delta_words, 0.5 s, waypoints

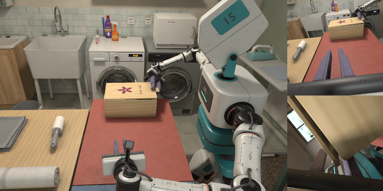R 93 640 1185, -5 12 -99, 70 71 5, 39. L -67 569 624, -17 31 94, 98 0 18, 20. Base. Camera 773, 2 50 87, 100 -3 0

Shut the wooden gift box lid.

R down 6 tipright 1 close 1 L left 1 tipnear 1
